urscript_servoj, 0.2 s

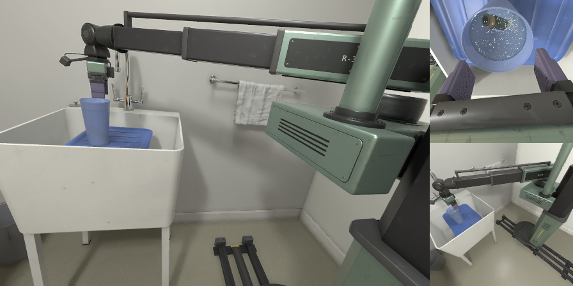R joints -59 219 220 0 -90 -40, 476 721 444, 0 0 -100, 99 17 0, 88. Torso joints 707. Base. Camera -311 470 563, 91 -23 -34, -20 -97 13
servoj([-1.0378, 0.219, 0.220, -0.0002, -1.5748, -0.7063])
rq_move(17)
set_torso([0.707])
set_base([0.000, 0.000, 0.0000])

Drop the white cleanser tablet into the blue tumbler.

servoj([-1.0014, 0.206, 0.208, -0.0004, -1.5751, -0.7424])
rq_move(0)
